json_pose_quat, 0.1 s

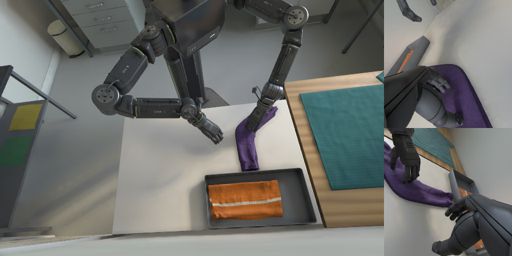R 455 -232 123, 0 0 -100, 94 35 0, 50, tips 12 8 105, 18 70 105, 4 71 105, -11 71 103, -23 73 92. L 499 -20 15, 0 -1 -100, -19 98 -1, 51, tips 12 -7 105, 18 -71 105, 3 -71 105, -11 -71 102, -23 -73 92. Base. Camera 744 -438 959, -41 16 -90, 61 78 -13
{"right": {"position": [0.455, -0.232, 0.123], "rotation": [0.001, 0.569, 0.822, 0.002], "gripper": 0.050, "thumb": [0.012, 0.008, 0.105], "index": [0.018, 0.070, 0.105], "middle": [0.004, 0.071, 0.105], "ring": [-0.011, 0.071, 0.103], "little": [-0.023, 0.073, 0.092]}, "left": {"position": [0.499, -0.020, 0.015], "rotation": [0.001, -0.097, 0.995, -0.004], "gripper": 0.051, "thumb": [0.012, -0.007, 0.105], "index": [0.018, -0.071, 0.105], "middle": [0.003, -0.071, 0.105], "ring": [-0.011, -0.071, 0.102], "little": [-0.023, -0.073, 0.092]}, "base": [0.000, 0.000, 0.000]}

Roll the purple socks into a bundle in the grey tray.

{"right": {"thumb": [0.013, 0.007, 0.105], "index": [0.018, 0.071, 0.105], "ring": [-0.011, 0.071, 0.102], "little": [-0.023, 0.073, 0.091]}, "left": {"position": [0.499, -0.020, 0.012], "rotation": [0.000, -0.098, 0.995, -0.003], "gripper": 0.047, "thumb": [0.013, -0.010, 0.105], "index": [0.018, -0.068, 0.105], "middle": [0.003, -0.068, 0.105], "ring": [-0.011, -0.068, 0.102], "little": [-0.023, -0.070, 0.092]}}
